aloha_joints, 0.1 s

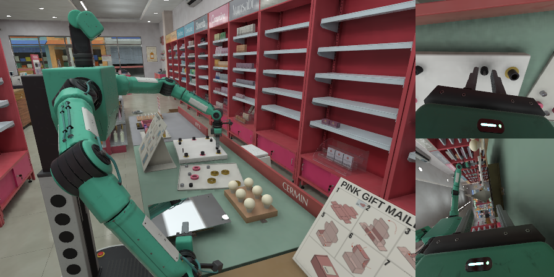R joints 49 71 -107 64 8 89 -57, 414 -483 69, 12 99 -10, 2 -10 -99, 55. L joints 84 38 -117 61 102 -61 14, 709 376 65, 0 -1 -100, -12 -99 1, 30. Torso joints 753. Base. Camera 371 -1176 618, 16 94 -30, 98 -18 -2
[1.469, 0.659, -2.040, 1.070, 1.775, -1.060, 0.253, 0.27, 0.864, 1.236, -1.866, 1.121, 0.141, 1.551, -1.003, 0.50, 0.753, 0.000, 0.000, 0.000]

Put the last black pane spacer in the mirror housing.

[1.553, 0.690, -2.058, 1.178, 1.767, -1.100, 0.308, 0.27, 0.862, 1.233, -1.867, 1.118, 0.142, 1.553, -1.005, 0.50, 0.754, 0.000, 0.000, 0.000]
